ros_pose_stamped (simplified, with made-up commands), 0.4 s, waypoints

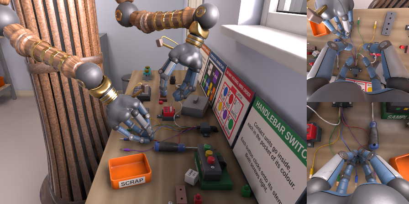R 529 85 844, 35 51 -79, 26 -86 -44, 5, tips 0 -12 181, 11 0 182, 2 13 182, -12 -2 182. L 502 208 970, -11 -42 -90, -97 -15 19, 52, tips 0 35 179, 35 0 179, 0 -36 179, -36 0 179. Base. Camera 1069 -254 1275, -75 51 -43, 57 82 -1
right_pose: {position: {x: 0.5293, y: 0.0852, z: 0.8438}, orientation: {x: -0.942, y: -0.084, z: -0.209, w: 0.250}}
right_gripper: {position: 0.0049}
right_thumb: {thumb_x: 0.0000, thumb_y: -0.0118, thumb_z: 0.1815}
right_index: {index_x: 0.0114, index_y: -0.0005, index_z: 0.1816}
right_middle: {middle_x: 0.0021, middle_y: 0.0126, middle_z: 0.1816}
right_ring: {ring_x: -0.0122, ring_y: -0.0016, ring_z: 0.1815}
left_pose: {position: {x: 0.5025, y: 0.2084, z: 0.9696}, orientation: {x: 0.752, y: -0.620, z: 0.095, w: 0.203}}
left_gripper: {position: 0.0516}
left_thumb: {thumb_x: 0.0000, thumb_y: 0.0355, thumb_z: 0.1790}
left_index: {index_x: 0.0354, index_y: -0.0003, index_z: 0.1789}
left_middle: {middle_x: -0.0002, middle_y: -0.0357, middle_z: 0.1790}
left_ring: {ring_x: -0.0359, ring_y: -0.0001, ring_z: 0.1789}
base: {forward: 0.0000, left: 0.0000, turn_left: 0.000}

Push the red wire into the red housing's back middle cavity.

right_pose: {position: {x: 0.5276, y: 0.0827, z: 0.8634}, orientation: {x: -0.939, y: -0.095, z: -0.207, w: 0.257}}
right_gripper: {position: 0.0000}
right_thumb: {thumb_x: 0.0000, thumb_y: -0.0038, thumb_z: 0.1775}
right_index: {index_x: 0.0024, index_y: -0.0005, index_z: 0.1766}
right_middle: {middle_x: -0.0009, middle_y: 0.0026, middle_z: 0.1766}
right_ring: {ring_x: -0.0032, ring_y: 0.0014, ring_z: 0.1766}
left_pose: {position: {x: 0.5108, y: 0.1540, z: 0.9658}, orientation: {x: 0.732, y: -0.574, z: 0.191, w: 0.312}}
left_gripper: {position: 0.0513}
left_thumb: {thumb_x: 0.0000, thumb_y: 0.0353, thumb_z: 0.1790}
left_index: {index_x: 0.0355, index_y: -0.0003, index_z: 0.1789}
left_middle: {middle_x: -0.0002, middle_y: -0.0350, middle_z: 0.1791}
left_ring: {ring_x: -0.0353, ring_y: -0.0001, ring_z: 0.1790}
base: {forward: 0.0000, left: -0.0001, turn_left: -0.001}
